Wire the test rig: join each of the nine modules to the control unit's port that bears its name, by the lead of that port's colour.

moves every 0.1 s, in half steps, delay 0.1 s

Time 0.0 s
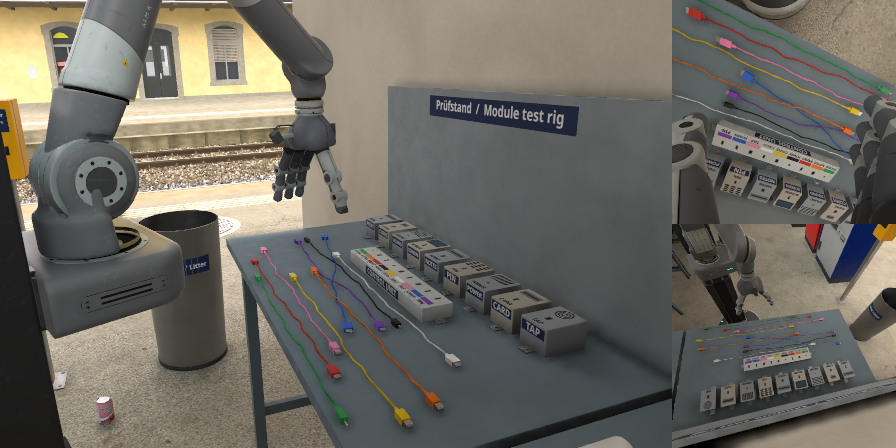C517 R485568534500600500434500575152t500408676i530590678m500590678r470590678e435446466

hold
R500494500
R500482500e500482500
R500472500e502468502
R500474500e502470502
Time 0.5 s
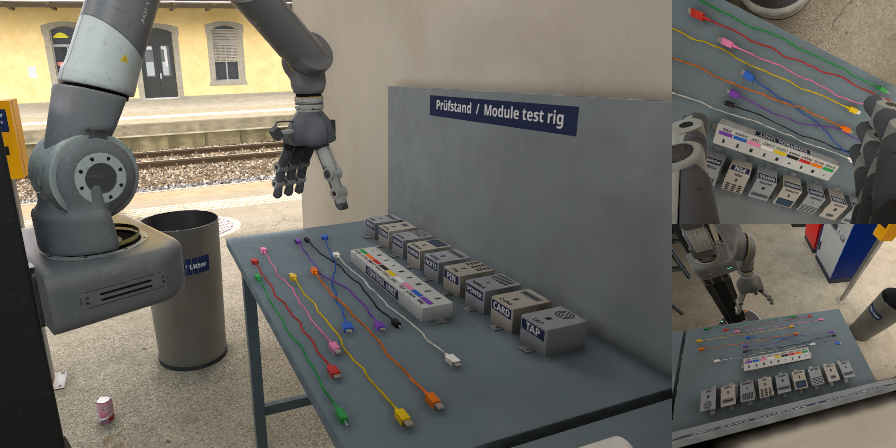C517 R485565534500600500434500575152t500408676i530590678m500590678r470590678e435445466

R500486500e500484500
R500496500
hold
hold
hold
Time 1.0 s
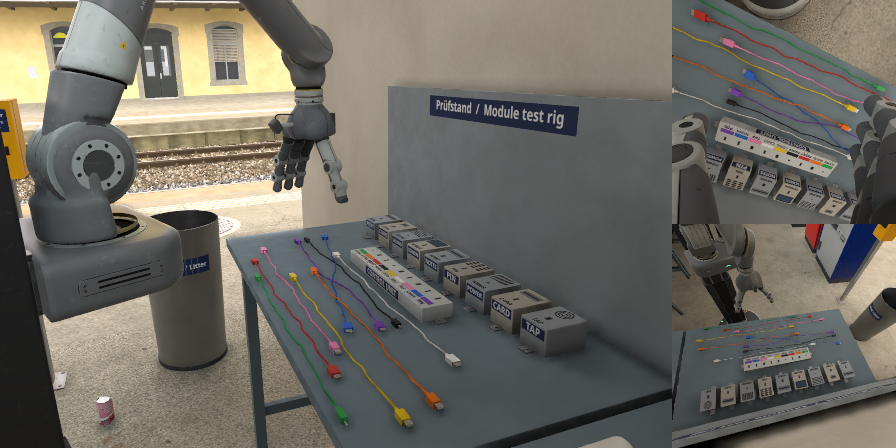C517 R485563534500600500434500575152t500408676i530590678m500590678r470590678e436441466

B500500501
B500500508
B501500518
B501500528
R498500502 B502500537
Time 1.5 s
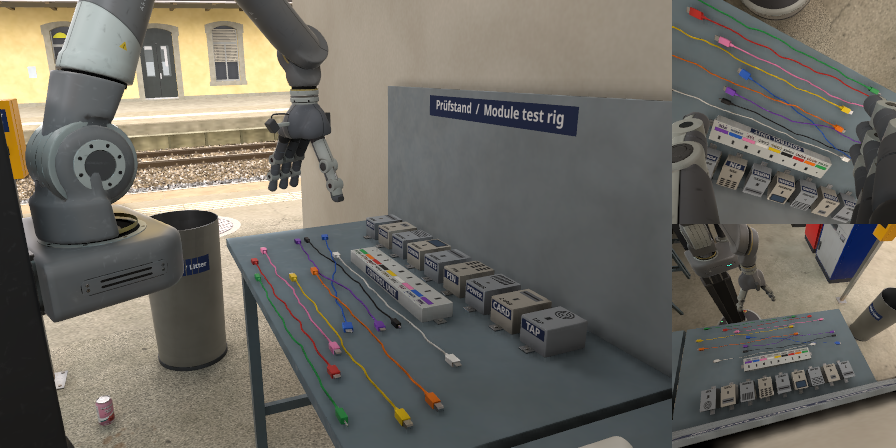C517 R482563537500600500432500573152t500408676i530590678m500590678r470590678e435441467

B502500547
B502500555
R498500500 B502500561
B503500567
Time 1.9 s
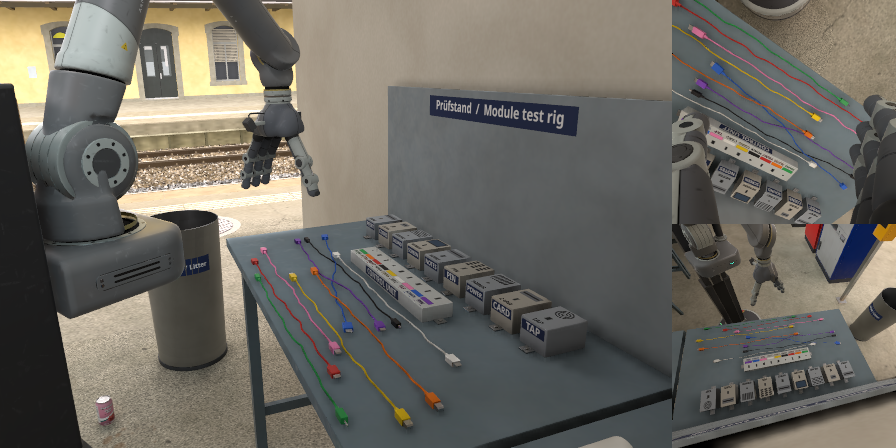C517 R468563547500600500423500564152t500408676i530590678m500590678r470590678e430441473

R498500500 B503500572
B503500575
B503500578
B504500579
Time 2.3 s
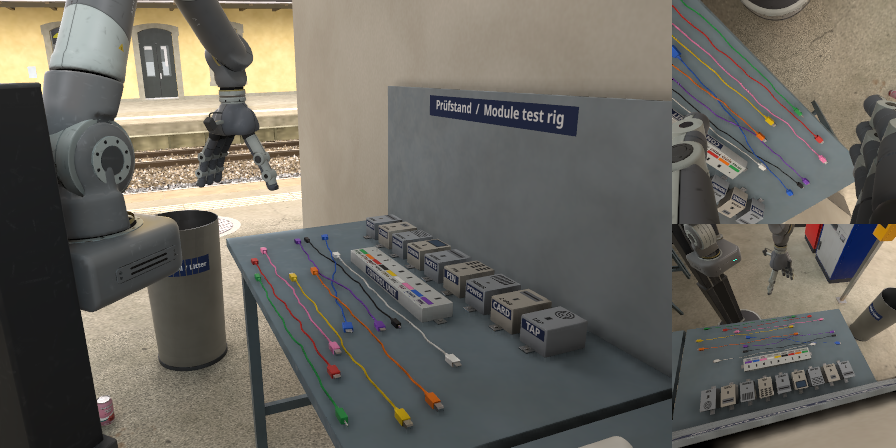C517 R437563562500600500410500543152t500408676i530590678m500590678r470590678e420441479

B504500578
B503500576
B503500572
B503500568
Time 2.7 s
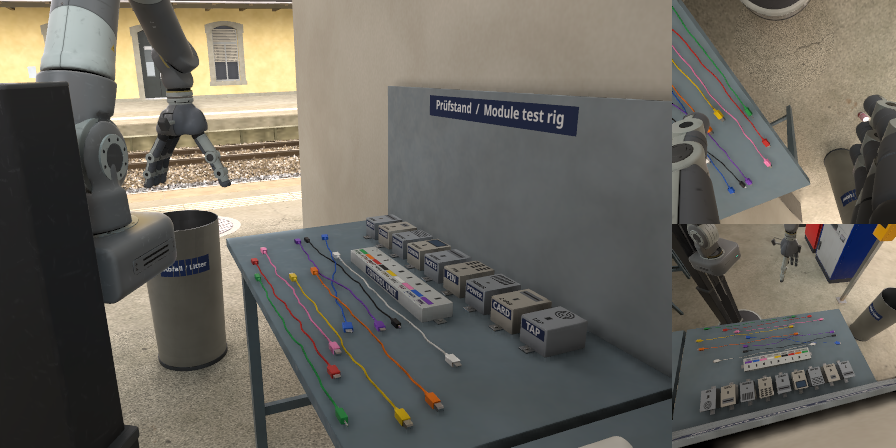C517 R409563568500600500403500523152t500408676i530590678m500590678r470590678e408441484

B503500563
B502500555
B502500547
R502498500 B502500538
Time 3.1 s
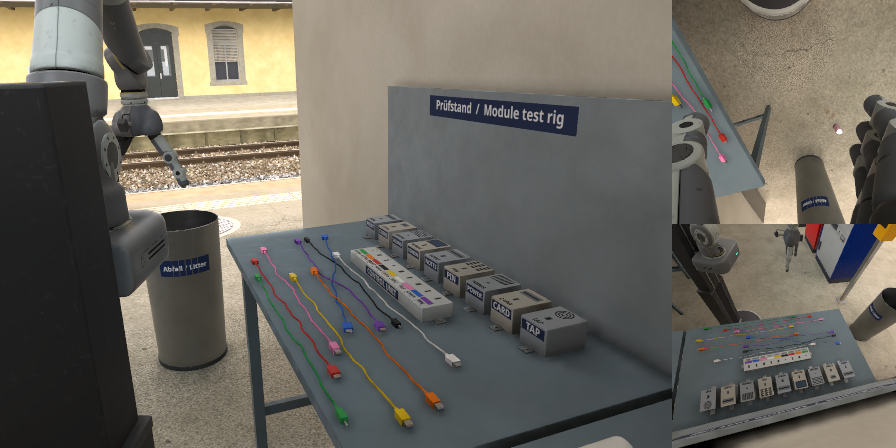C517 R380563568500600500400500502152t500408676i530590678m500590678r470590678e398441486

B501500529
B501500519
R502500500 B501500509
R504500500 B504500502
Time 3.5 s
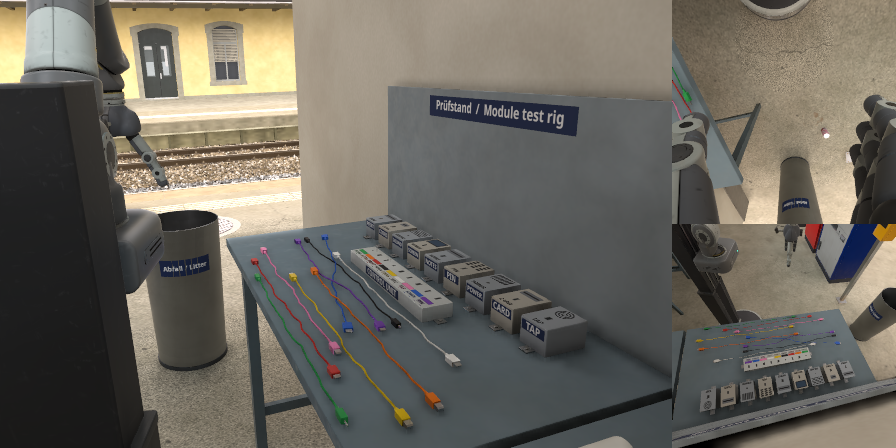C517 R370562567500600500400500494152t500408676i530590678m500590678r470590678e393441486

B512500500
B523500499
B534500500
B543500500
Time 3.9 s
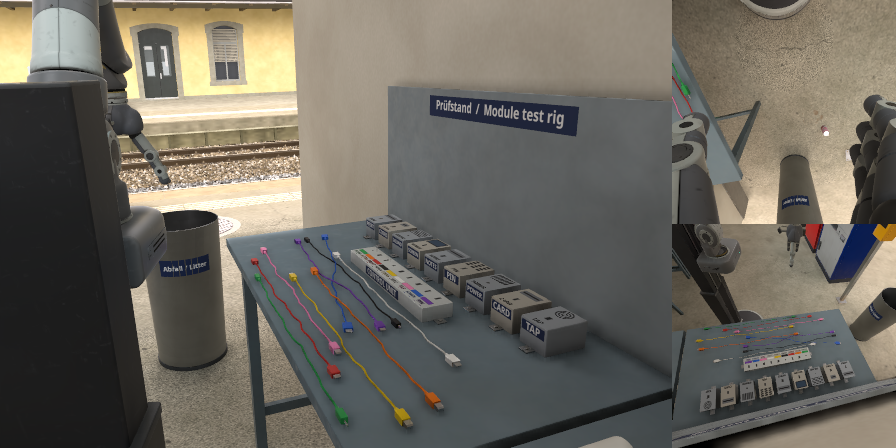C517 R370562574500600500400500494152t500408676i530590678m500590678r470590678e393441491

B551500500
B558500500
B563500500
B565500500
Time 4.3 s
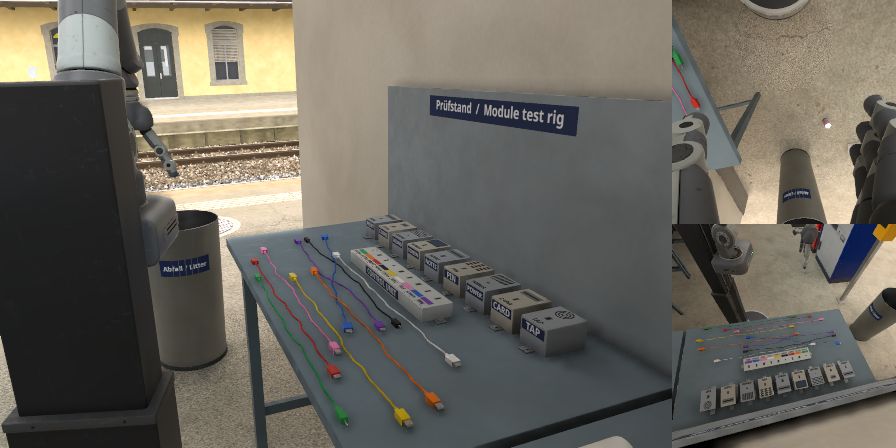C517 R368562597500600500400500494152t500408676i530590678m500590678r470590678e392441513

B565500500
B563500500
B561500500
B555500500
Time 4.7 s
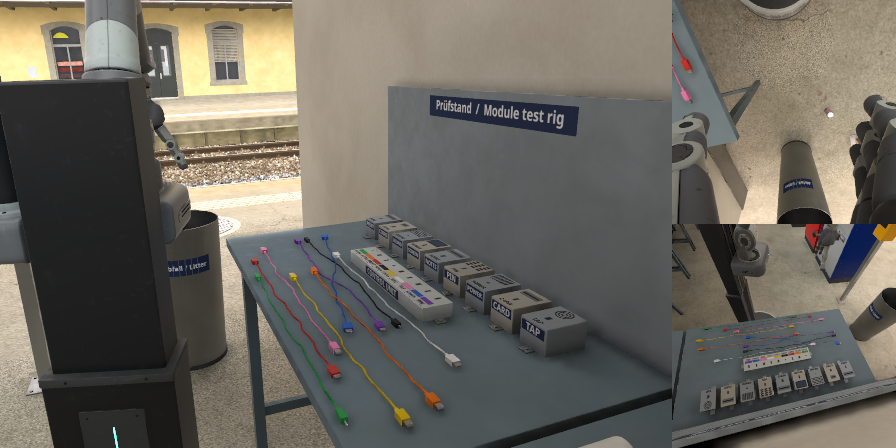C517 R367563626500600500400500494152t500408676i530590678m500590678r470590678e390441542

B548500500
B540500499
R500498496 B531500499
B520500500
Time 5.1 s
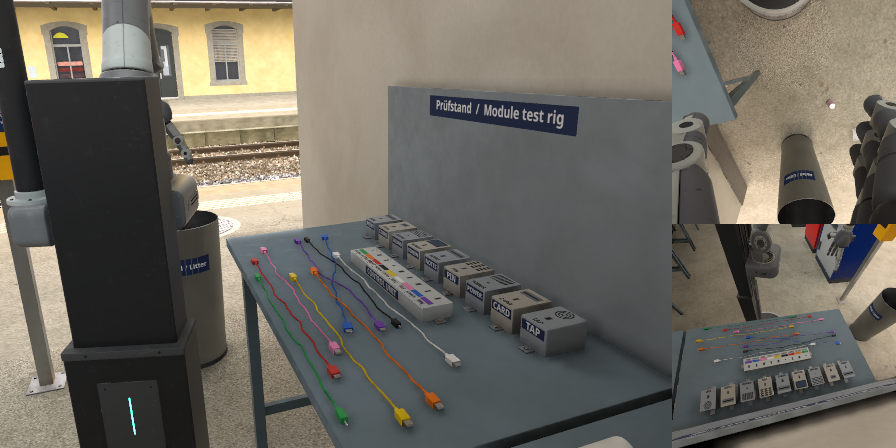C517 R365563647500600500400500494152t500408676i530590678m500590678r470590678e388441564

B509500500
B502500497
B499500490
B500500481
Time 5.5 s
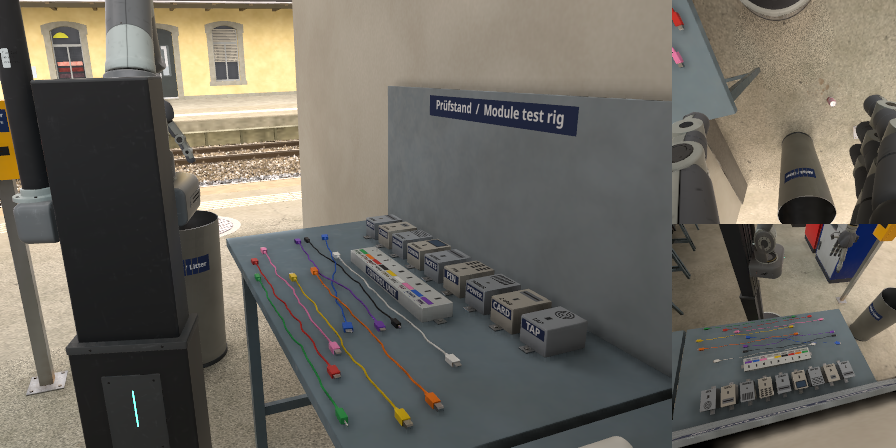C517 R365563650500600500400500494152t500408676i530590678m500590678r470590678e388441570

B501500473
R502500502 B502500465
R502500500 B502500458
B502500451
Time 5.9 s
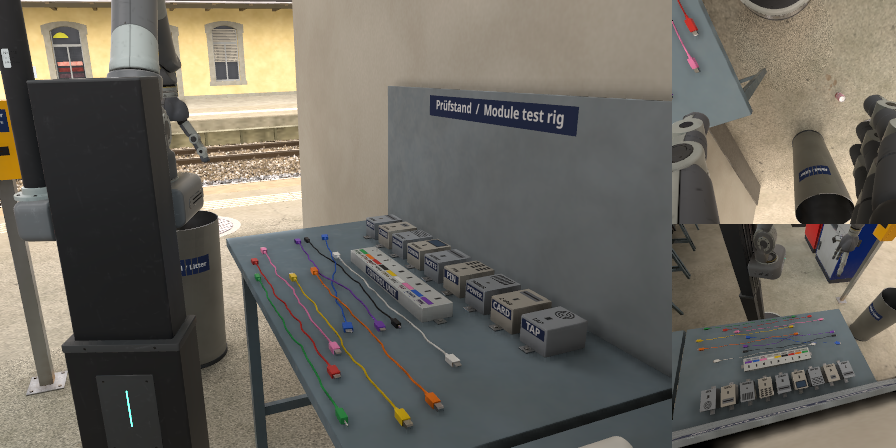C517 R378563653500600500400500503152t500408676i530590678m500590678r470590678e392441570

R502500500 B502500446
B502500440
R502500500 B502500435
B503500430
